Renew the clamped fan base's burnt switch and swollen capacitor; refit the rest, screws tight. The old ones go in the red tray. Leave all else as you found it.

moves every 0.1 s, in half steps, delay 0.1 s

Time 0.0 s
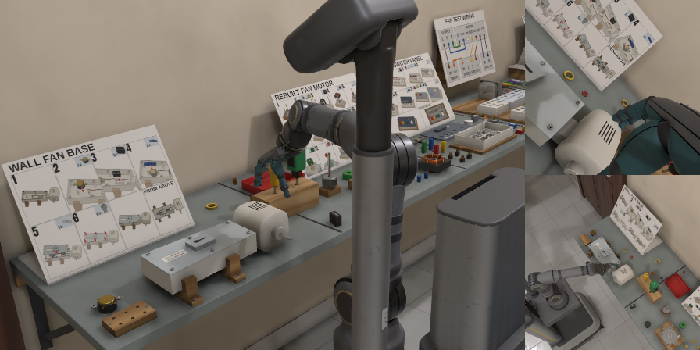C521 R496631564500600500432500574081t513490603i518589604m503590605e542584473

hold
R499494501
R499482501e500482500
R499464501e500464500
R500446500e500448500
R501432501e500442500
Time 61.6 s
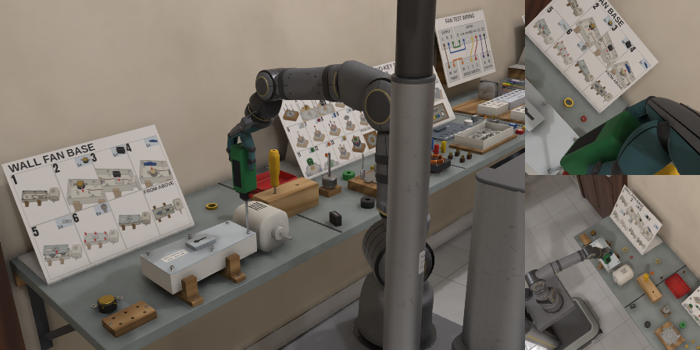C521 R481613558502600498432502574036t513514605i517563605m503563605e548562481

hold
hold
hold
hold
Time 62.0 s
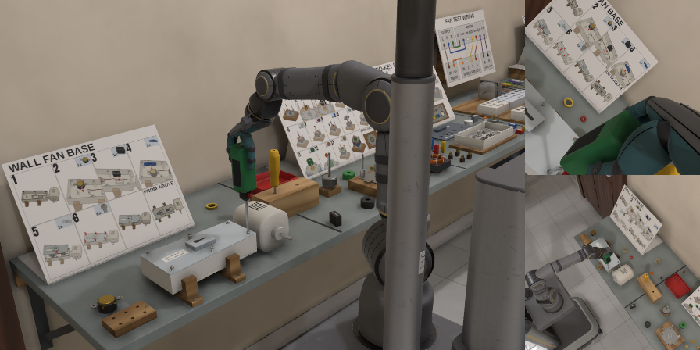C521 R481613558502600498432502574036t513514605i517563605m503563605e548562481

hold
R500508500
hold
hold
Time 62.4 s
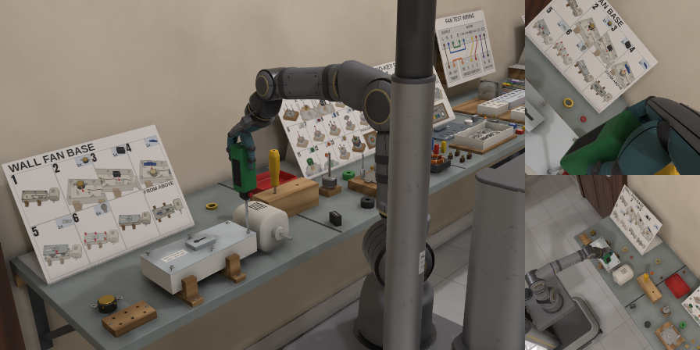C521 R481613558502600498432502574036t513514605i517563605m503563605e548562481

Rt502533489i500479494m500489497
R500508503
hold
hold
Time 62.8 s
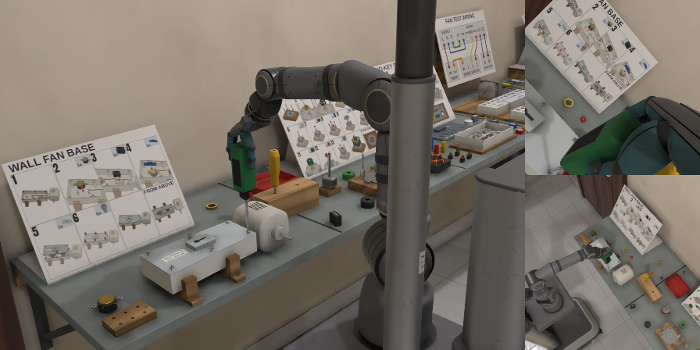C521 R481612558502600498432502574036t513514605i518563605m503563605e548562481

R501508501
hold
hold
hold
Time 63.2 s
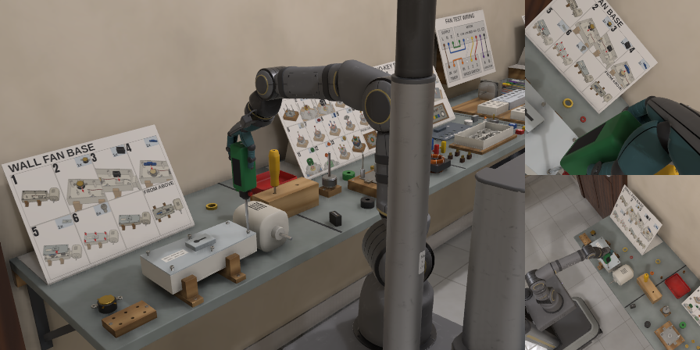C521 R481612558502600498432502574036t513514605i518563605m503563605e548562481

hold
R500508503
hold
hold
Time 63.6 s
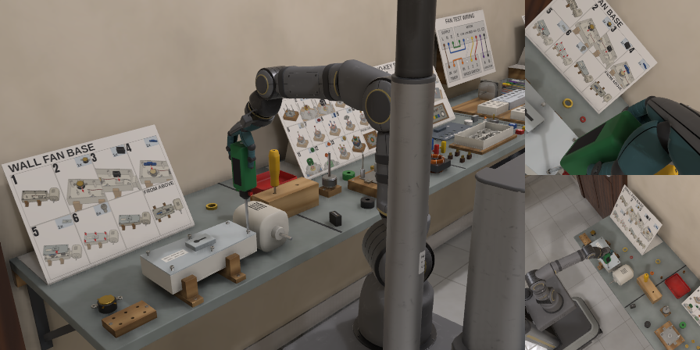C521 R481612558502600498432502574036t513514605i518563605m503563605e548562481

hold
R500508500
hold
hold
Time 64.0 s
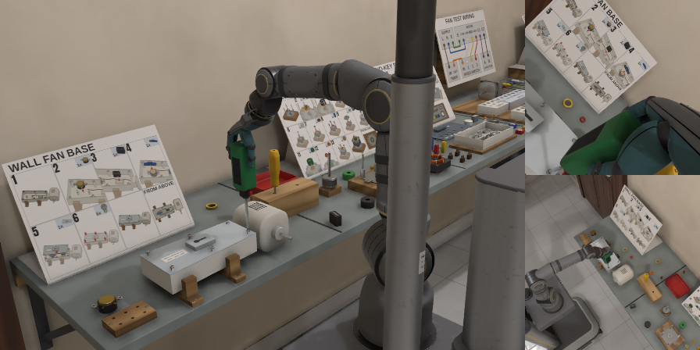C521 R481612558502600498432502574036t513514605i518563605m503563605e548562481

hold
hold
hold
hold
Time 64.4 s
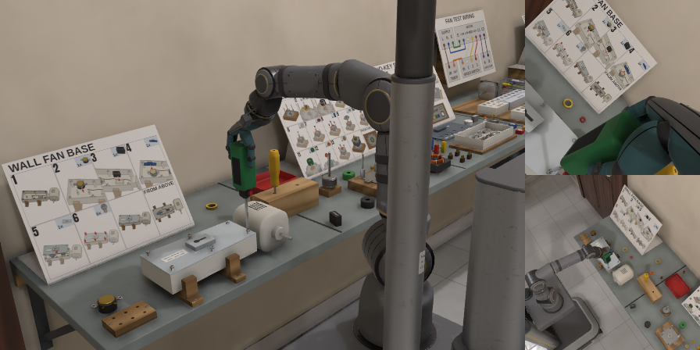C521 R481612558502600498432502574036t513514604i518563605m503563605e548562481

R501508501
hold
hold
hold
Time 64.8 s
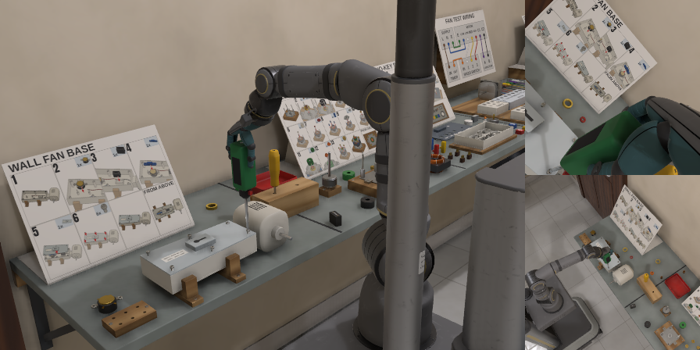C521 R481612558502600498432502573036t513514604i518563605m503563605e548562481

hold
R500494503500500500500
R500480503
R500474503
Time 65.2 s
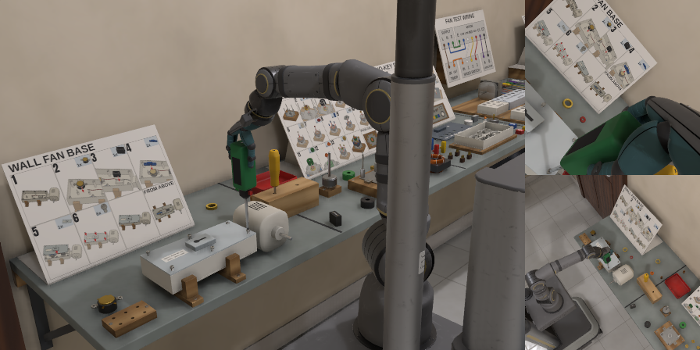C521 R481611558502600498432503573036t513514605i518563605m503563605e548562481

R499472504
R489482514
R477490530
R459494552
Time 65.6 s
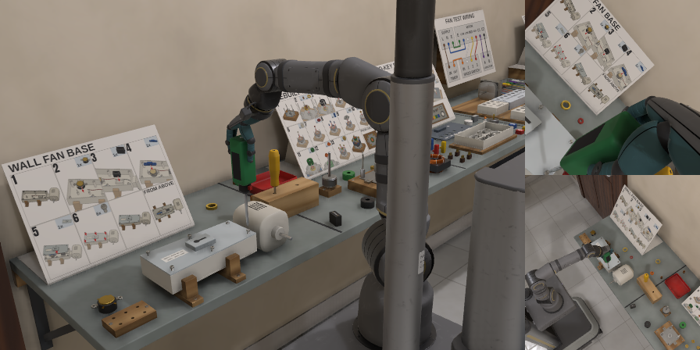C521 R480608559502600498432502573036t512514604i518563605m503563606e545562480

R445496566
R441500571499500501500
R445506564
R461516546
